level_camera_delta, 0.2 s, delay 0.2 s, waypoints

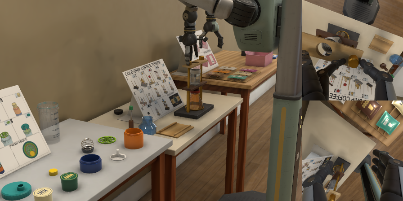R 356 402 2499, 1 100 -1, 99 0 15, 100, tips 0 -59 145, 23 58 147, 0 58 147, -23 57 147. L 195 425 2142, -1 100 0, -29 0 -96, 33, tips 0 26 145, 23 -103 129, 0 -24 146, -23 -101 131. Base. Camera 732, 0 29 96, 100 1 0

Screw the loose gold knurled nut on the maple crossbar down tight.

R501500500500500499501i500499500m500500500r500500500 L499500500499526500493t500499500i500501501m500506500r500497497 B500500500
